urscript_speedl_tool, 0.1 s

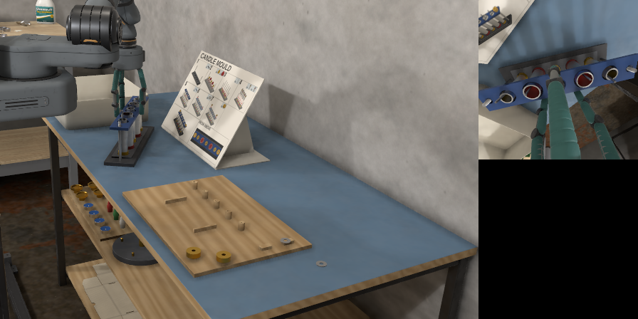R -324 572 1838, 0 100 0, 47 0 -88, 76. Base. Camera 693, 2 37 93, 100 -5 0

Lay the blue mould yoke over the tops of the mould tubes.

speedl(in_tool([0.000, 0.003, 0.005, 0.00, 0.00, 0.00]), a=5)
rq_move(84)
set_base([0.000, 0.000, 0.00])
